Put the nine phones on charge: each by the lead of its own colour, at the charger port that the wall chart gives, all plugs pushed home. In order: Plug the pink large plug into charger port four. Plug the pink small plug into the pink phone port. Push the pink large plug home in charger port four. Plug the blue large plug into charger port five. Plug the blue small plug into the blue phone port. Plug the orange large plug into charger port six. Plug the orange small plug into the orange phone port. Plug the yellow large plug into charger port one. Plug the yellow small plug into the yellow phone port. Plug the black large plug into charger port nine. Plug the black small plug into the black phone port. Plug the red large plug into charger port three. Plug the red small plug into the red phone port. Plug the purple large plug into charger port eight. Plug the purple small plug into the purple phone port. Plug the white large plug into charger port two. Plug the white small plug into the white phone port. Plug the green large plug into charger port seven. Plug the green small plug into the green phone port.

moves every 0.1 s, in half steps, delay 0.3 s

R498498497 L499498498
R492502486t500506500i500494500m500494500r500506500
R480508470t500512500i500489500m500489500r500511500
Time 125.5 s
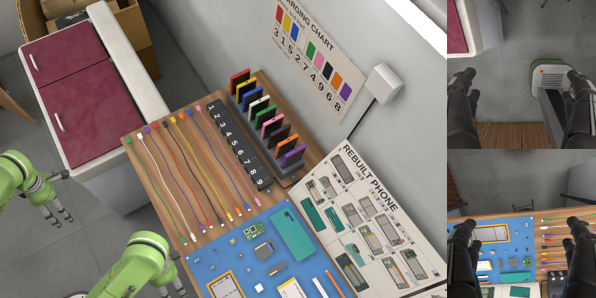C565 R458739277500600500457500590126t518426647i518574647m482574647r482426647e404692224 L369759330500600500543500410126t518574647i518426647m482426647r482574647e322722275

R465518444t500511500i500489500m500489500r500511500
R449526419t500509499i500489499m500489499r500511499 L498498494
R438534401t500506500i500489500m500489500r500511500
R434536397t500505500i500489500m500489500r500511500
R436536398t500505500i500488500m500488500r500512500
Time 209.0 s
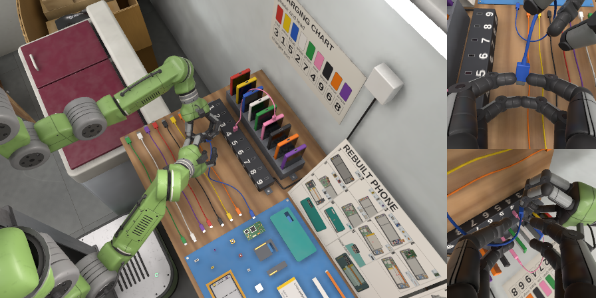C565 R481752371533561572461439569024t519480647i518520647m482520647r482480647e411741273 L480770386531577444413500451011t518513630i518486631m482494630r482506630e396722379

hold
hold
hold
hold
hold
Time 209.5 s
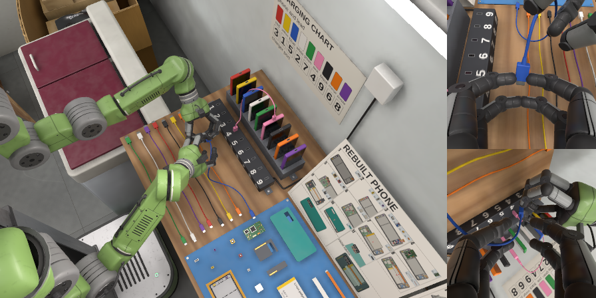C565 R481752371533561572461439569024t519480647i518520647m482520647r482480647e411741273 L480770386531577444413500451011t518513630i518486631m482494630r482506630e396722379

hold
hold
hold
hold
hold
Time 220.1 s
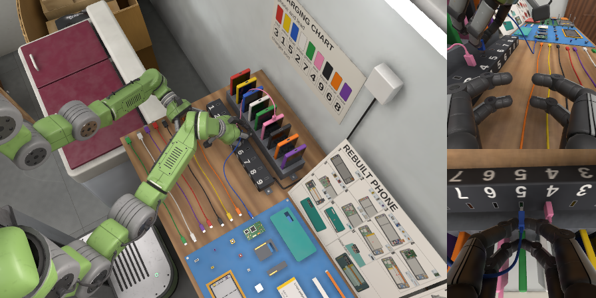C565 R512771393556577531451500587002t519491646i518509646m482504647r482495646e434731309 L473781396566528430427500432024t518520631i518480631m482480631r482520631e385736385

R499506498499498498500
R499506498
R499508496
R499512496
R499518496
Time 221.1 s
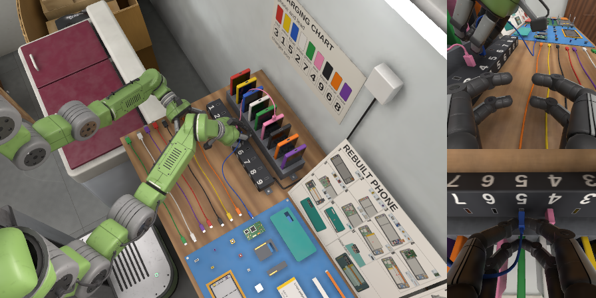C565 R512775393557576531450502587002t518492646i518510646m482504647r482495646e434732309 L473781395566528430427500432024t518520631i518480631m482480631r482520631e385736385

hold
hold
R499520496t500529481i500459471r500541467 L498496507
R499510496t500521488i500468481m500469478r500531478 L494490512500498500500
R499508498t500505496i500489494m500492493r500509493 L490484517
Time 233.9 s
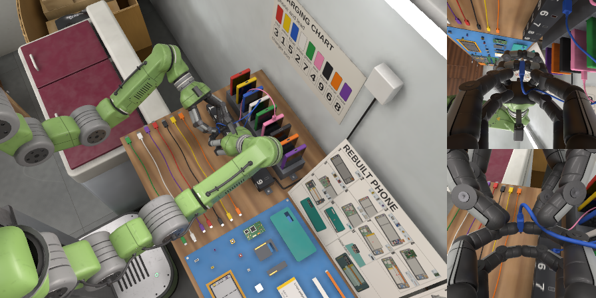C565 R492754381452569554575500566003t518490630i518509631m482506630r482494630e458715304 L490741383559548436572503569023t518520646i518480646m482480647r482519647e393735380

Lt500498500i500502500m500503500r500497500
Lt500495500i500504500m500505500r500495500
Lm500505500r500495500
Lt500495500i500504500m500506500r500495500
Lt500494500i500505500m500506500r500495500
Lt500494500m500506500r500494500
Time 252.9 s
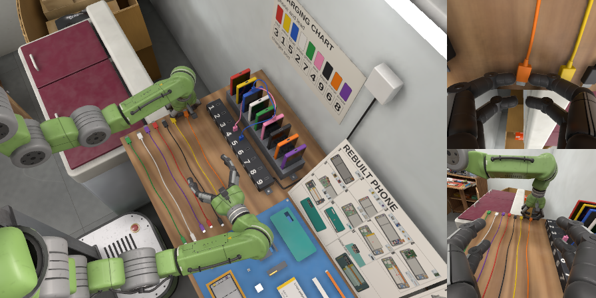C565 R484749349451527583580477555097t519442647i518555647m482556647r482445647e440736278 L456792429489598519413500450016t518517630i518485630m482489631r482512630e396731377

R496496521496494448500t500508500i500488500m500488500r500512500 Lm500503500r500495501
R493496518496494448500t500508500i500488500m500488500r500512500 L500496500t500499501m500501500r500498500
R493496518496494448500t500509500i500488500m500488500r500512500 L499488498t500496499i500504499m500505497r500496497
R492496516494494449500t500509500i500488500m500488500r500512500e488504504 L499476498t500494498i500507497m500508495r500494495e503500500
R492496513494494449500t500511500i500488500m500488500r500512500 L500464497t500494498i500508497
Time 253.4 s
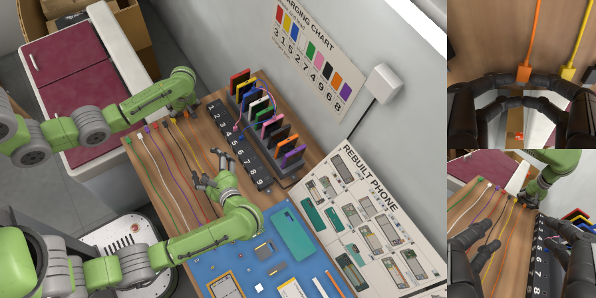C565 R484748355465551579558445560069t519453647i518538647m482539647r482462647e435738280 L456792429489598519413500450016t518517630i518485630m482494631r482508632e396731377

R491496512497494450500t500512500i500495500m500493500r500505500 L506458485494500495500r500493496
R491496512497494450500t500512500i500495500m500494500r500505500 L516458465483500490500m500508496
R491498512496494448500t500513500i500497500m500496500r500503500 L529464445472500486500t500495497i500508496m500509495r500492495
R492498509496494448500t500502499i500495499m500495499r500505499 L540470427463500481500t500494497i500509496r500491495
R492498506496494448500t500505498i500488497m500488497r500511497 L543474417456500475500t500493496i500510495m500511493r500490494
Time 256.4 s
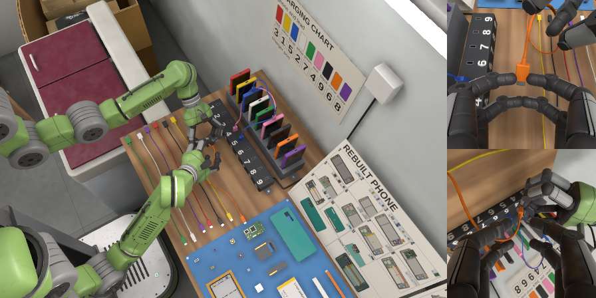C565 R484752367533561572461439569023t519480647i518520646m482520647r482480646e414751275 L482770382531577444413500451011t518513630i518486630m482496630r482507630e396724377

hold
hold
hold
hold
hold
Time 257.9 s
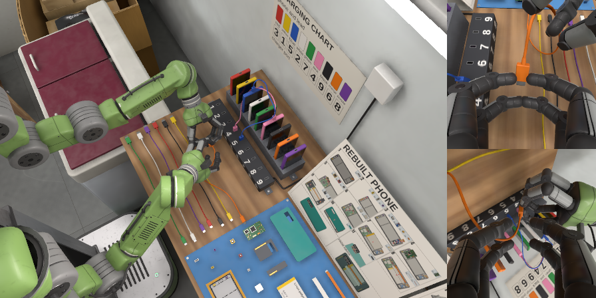C565 R484752367533561572461439569023t519480647i518520646m482520647r482480646e414751275 L482770382531577444413500451011t518513630i518486630m482496630r482507630e396724377

R510526527505514504500
R512526526
R512520523
R508514517502502499500
R506508511
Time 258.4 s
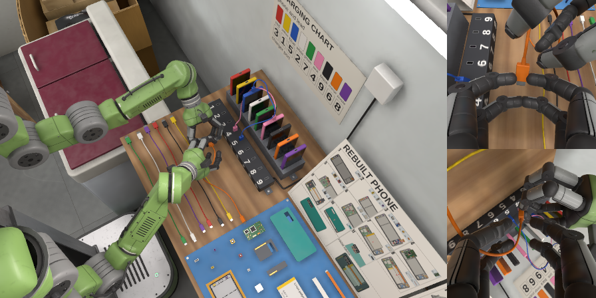C565 R486758373540559570471435571023t519480647i518520646m482520647r482480646e413752276 L482770382531577444413500451011t518513630i518486630m482496630r482507630e396724377

R501504504
Re508508507
hold
hold
Rt500503500i500498500m500497500r500502500
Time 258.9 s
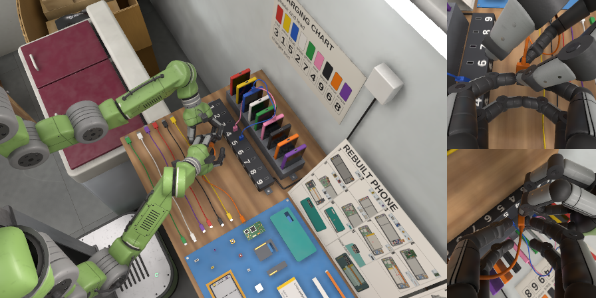C565 R488761376541558570471435570023t519480647i518520646m482520647r482480646e415752278 L482770382531577444413500451011t518513630i518486630m482496630r482507630e396724377

Rt500506500i500495500m500495500r500505500
hold
Rt500505500i500495500m500495500r500505500
Rt500505500i500495500m500495500r500505500
Rt500505500i500495500m500495500r500505500
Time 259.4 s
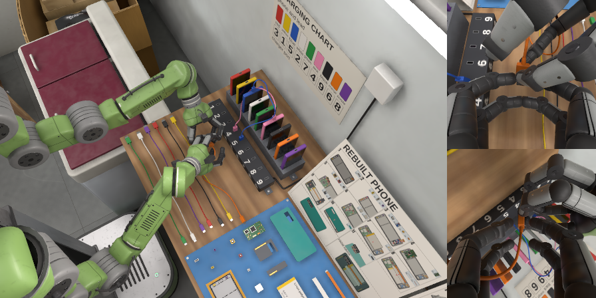C565 R488760376541558570471435570015t519485647i518516647m482516647r482484646e415753278 L482770382531577444413500451011t518513630i518486630m482496630r482507630e396724377

Rt500505500i500495500m500495500r500505500
Rt500501500i500495500m500495500r500505500
Ri500500499m500495500r500505500
Rt500500499i500500499m500495500r500505500
Rm500495500r500505500
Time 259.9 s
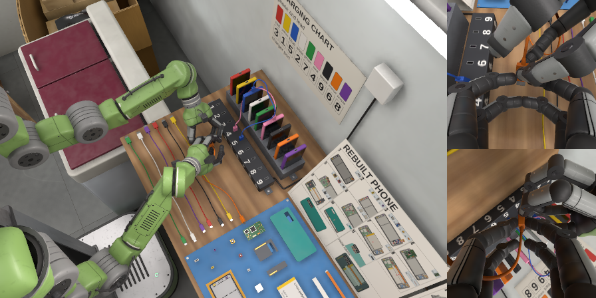C565 R488760376541558570471435570006t519490647i518512647m482510647r482490647e415753278 L482770382531577444413500451011t518513630i518486630m482496630r482507630e396724377

Rm500494500r500506500
Rm500493499r500507499
Rt500507497i500491496m500489494r500511494
Rt500520490i500474486m500472482r500528482
Rt500529482i500461474m500459468r500540468
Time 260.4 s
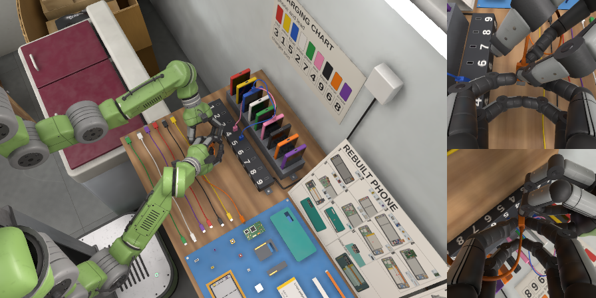C565 R488760376541558570471435570008t519489647i518512647m482506648r482493648e415753278 L482770382531577444413500451011t518513630i518486630m482496630r482507630e396724377

R499498498t500531480i500459470m500457464r500543465
Ri500459471m500457465r500542466
hold
Rm500458466
hold
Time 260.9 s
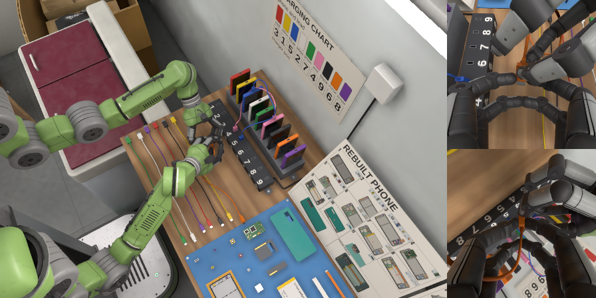C565 R488761376541558570471435570002t519492646i518510645m482504647r482495646e415753278 L482770382531577444413500451011t518513630i518486630m482496630r482507630e396724377

hold
hold
hold
hold
hold
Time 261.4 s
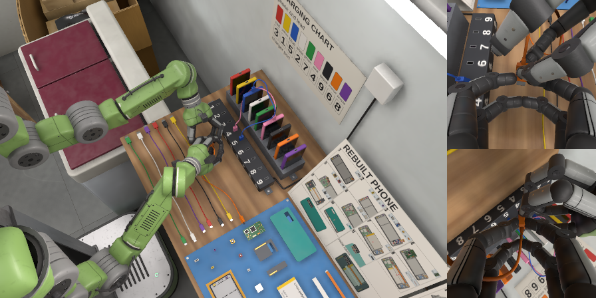C565 R488761376541558570471435570002t519492646i518510645m482504647r482495646e415753278 L482770382531577444413500451011t518513630i518486630m482496630r482507630e396724377

hold
hold
hold
hold
hold
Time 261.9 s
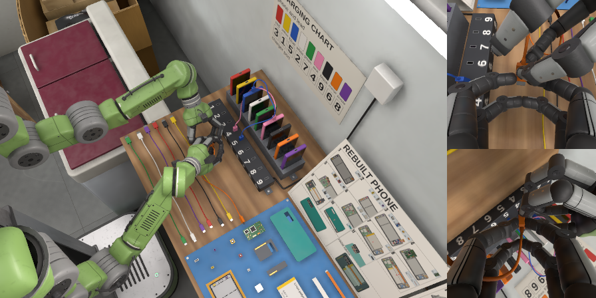C565 R488761376541558570471435570002t519492646i518510645m482504647r482495646e415753278 L482770382531577444413500451011t518513630i518486630m482496630r482507630e396724377

hold
hold
hold
hold
hold
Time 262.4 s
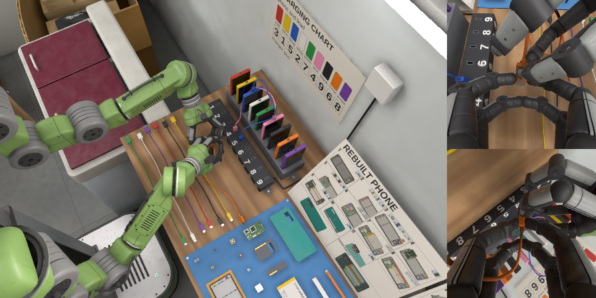C565 R488761376541558570471435570002t519492646i518510645m482504647r482495646e415753278 L482770382531577444413500451011t518513630i518486630m482496630r482507630e396724377

hold
hold
hold
hold
hold
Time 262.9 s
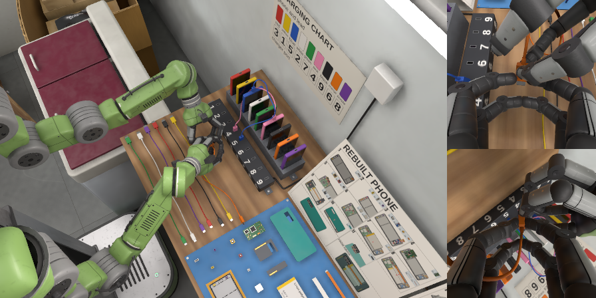C565 R488761376541558570471435570002t519492646i518510645m482504647r482495646e415753278 L482770382531577444413500451011t518513630i518486630m482496630r482507630e396724377

hold
hold
Lt500495497i500508496m500508495r500492496
Lt500499499i500502499m500502499r500498499
Lt500501500i500499500m500499500r500501500
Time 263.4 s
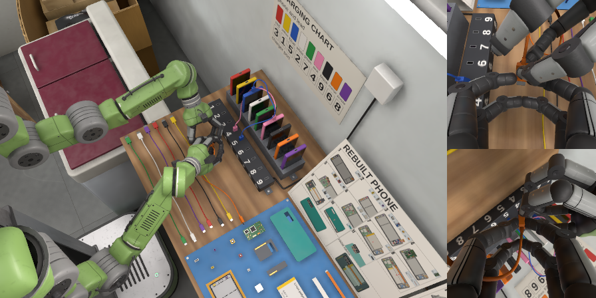C565 R488761376541558570471435570002t519492646i518510645m482504647r482495646e415753278 L482770382531577444413500451011t518513630i518486630m482496630r482507630e396724377

Lt500502500i500499500m500498500r500502500
L499500498t500502500i500498500m500498500r500502500
Lt500503500i500498500m500498500r500502500
Lt500506500i500493500m500491500r500509500
Li500493500m500487500r500510500
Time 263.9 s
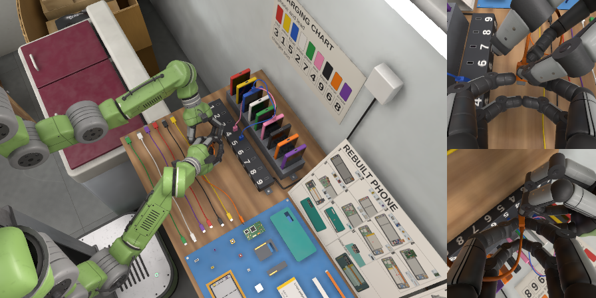C565 R488760376541558570471435570002t519492646i518510645m482504647r482495646e415753278 L482770382531577444413500451014t518515631i518485630m482494631r482509631e396724377

Lt500502500i500496500
Li500500501
Li500502500
hold
hold
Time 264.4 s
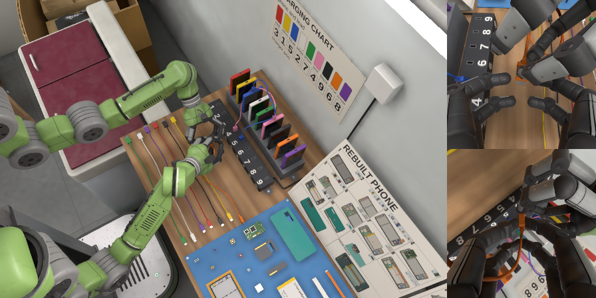C565 R488760376541558570471435570002t519492646i518510645m482504647r482495646e415753278 L482770382531577444413500451026t518521631i518478630m482482631r482519631e396724377

hold
hold
hold
L496496501
L492492506
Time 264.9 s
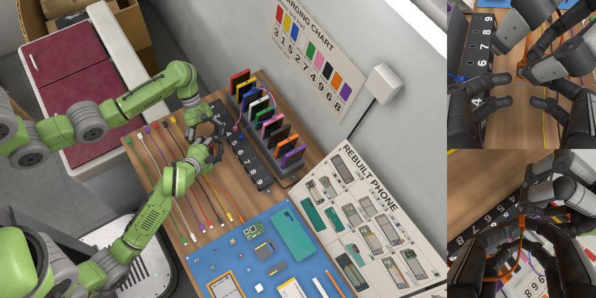C565 R488760376541558570471435570002t519492646i518510645m482504647r482495646e415753278 L482770382531577444413500451024t518520631i518480631m482480631r482519631e396724377

L488486514
L481480524
R500500500497500500500 L475476529499498498500
R507502502492498496500 L476482528495498496500
R517504502484496492500 L481492522491496494500
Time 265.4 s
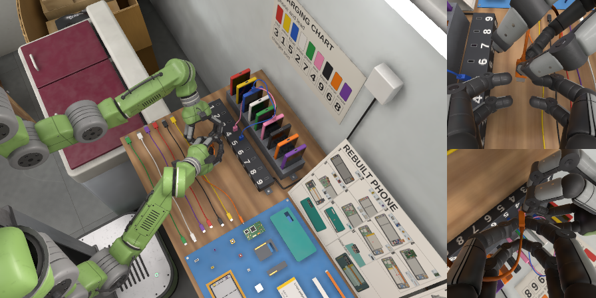C565 R488760376541558570471435570002t519492646i518510645m482504647r482495646e415753278 L481768384531577444413500451024t518520631i518480631m482480631r482519631e395723378

R531508504473494488500 L490506510486494491500
R539510508465494484500 L497518500483492488500
R542510509460494480500 L499524496480490487500
R543512507459492479500 L499526496479490486500
R545512506459492479500 L499526496480490483500
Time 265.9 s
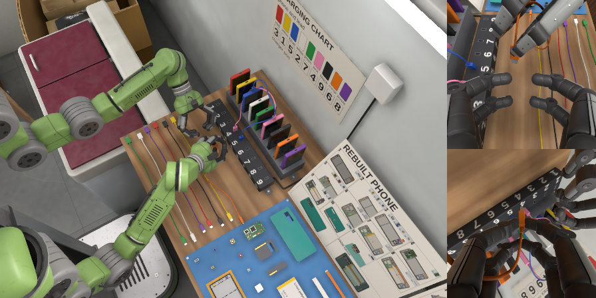C565 R493762376543565562464449578002t519492646i518510645m482504647r482495646e421751285 L477766389538570440415501448024t518520631i518480631m482480631r482520631e391725380

R543512507460494480500 L500528493480490483500
R543512510465494484500 L500526493481490484500
R545514513472496486500 L500526493479490486500
R547514519483498490500 L501526494479490486500
R544512522 L501526494481490484500
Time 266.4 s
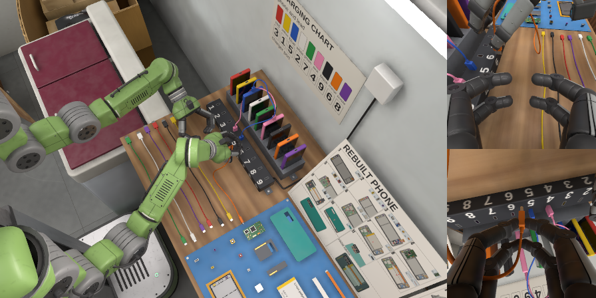C565 R505766379552576539453488587002t519492646i518510645m482504647r482495646e429745298 L477773388552552432420502440024t518520631i518480631m482480631r482520631e387732380

R532508516499500498500 L501522494485492486500
R520506510500500500500 L500516493488494491500
R510504503 L498512494490494493500
R502504499 L498510494492496493500
R498502497
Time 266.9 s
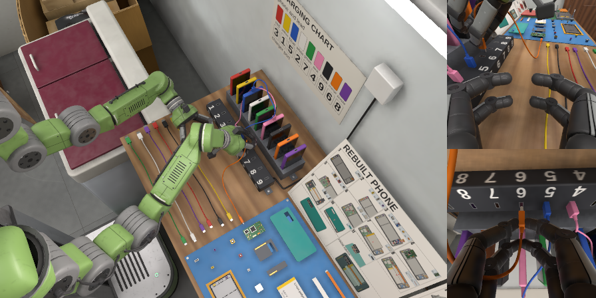C565 R517770383556577531451501587002t519492646i518510645m482504647r482495646e435741305 L478780387563533430425501434024t518520631i518480631m482480631r482520631e385736380

hold
hold
hold
L499498498
hold
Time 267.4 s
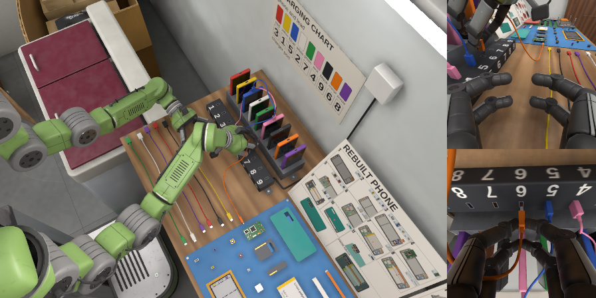C565 R517771384556577531451500587002t519492646i518510645m482504647r482495646e436741305 L478781387566527430427500432024t518520631i518480631m482480631r482520631e385738380

L499498496
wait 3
R499502498 L499498498
R499504498499500498500
R498506497
R498504497
R500506497
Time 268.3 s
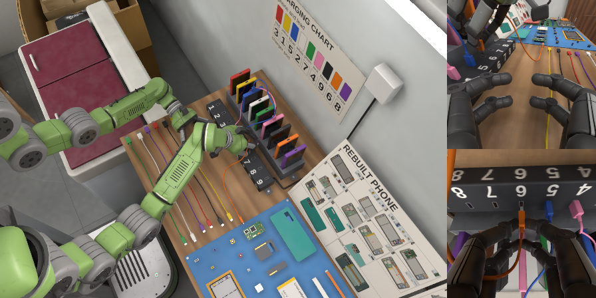C565 R517772384556577531451500587002t519492646i518510645m482504647r482495646e435741305 L478781386566527430427500432024t518520631i518480631m482480631r482520631e385738380

R500508497
R499512498
R498516497
R498522497
R499528496
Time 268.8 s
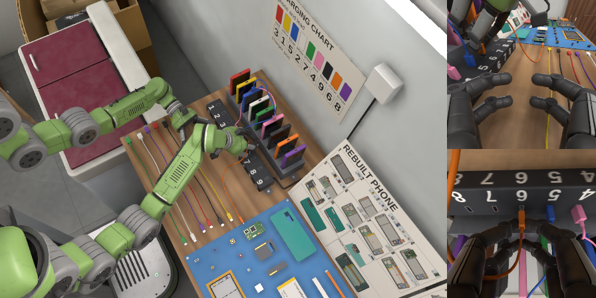C565 R517774384556577531451501587002t519492645i518510645m482504647r482495646e435742305 L478781386566527430427500432024t518520631i518480631m482480631r482520631e385738380

R500534497
R500538497
R499530496
R499530496
hold
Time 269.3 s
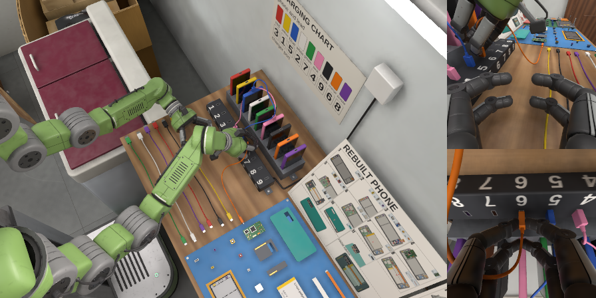C565 R517776384557576531451501587002t518492645i518510645m482504647r482495646e435742305 L478781386566527430427500432024t518520631i518480631m482480631r482520631e385737380

hold
R499520496t501526484i500463475m500461470r500538471 L498496507
R498512497t501513493i500478489m500479486r500521486 L492490513
R499508498t500497500i500498499m500503498r500497498 L490484520498498501500
Rt500492501i500506501m500512500r500488500 L487480522
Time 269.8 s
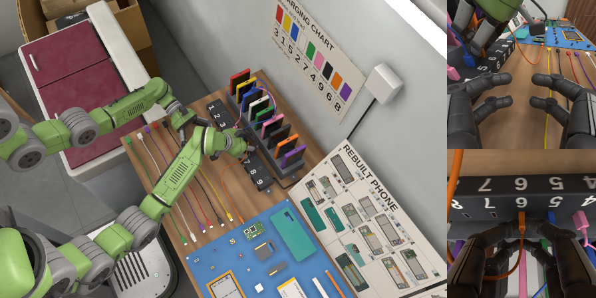C565 R517776384557576531451501587002t518492645i518510645m482504647r482495646e435742305 L478780387566527430427501432024t518520631i518480631m482480631r482520631e385737380

R498506497t500492502i500508502r500489501 L480474527500498500500
R498498497502500499500t500493501i500508501m500510501 L477470532
R496486498t500497501i500507502m500506501 L475468536
R492478496t501500500m500504500 L475466539500498500500
R485468494t500501500i500504501m500501500 L473468540
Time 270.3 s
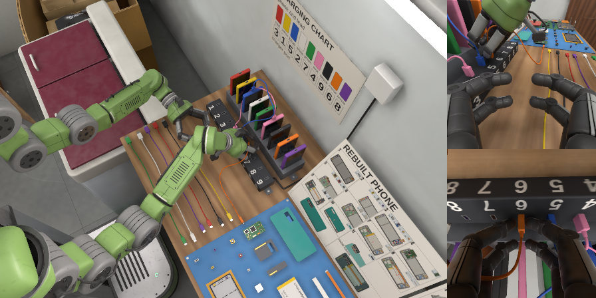C565 R517777384556577531451501587016t518483647i518515646m482515646r482485646e435742304 L474775394567528431428500431024t518520631i518480631m482480631r482520631e383736382

R478458491501500502500i500499500m500499500 L473468538500498500500
R463450491 L476468538
R442452493i500497499 L477470535
R421462505 L480472530500498500500
R409472516 L484476525
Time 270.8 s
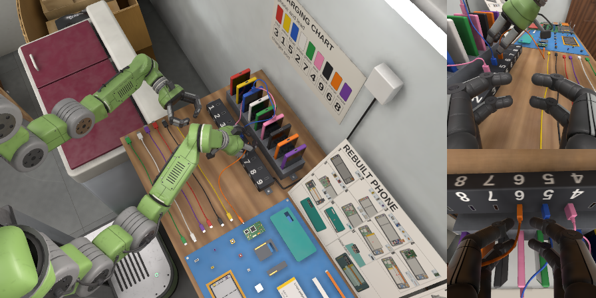C565 R512768383556576532451500587020t518483647i518519647m482517647r482484647e433742303 L467767405568528432429500429024t518520631i518480631m482480631r482520631e381732386

R419484519 L486484518
R442492516 L490486513
R470496507 L495492506
R490498500
hold
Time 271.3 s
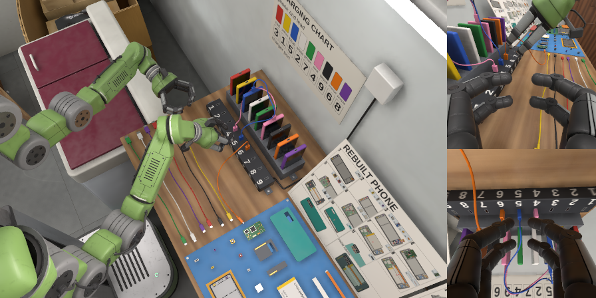C565 R492761386556576532451500587018t518483647i518517646m482517647r482484647e425743303 L463761412568527433430500429024t518520631i518480631m482480631r482520631e380729390

hold
hold
hold
Rt500498501i500502501m500503501r500497501
Rt500484504i500516504m500516504r500483504
Rt500466505i500537505m500537505r500463505
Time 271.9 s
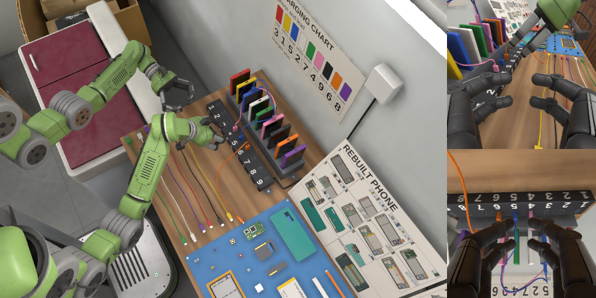C565 R491761386556577532451500587018t518483647i518517646m482517647r482484647e424743303 L463761413568527432430500429024t518520631i518480631m482480631r482520631e380729390

Rt500455500i500548500m500549500r500451500
Rt500461496i500543496m500543496r500458496
Rt500475495
Rt500487497
hold
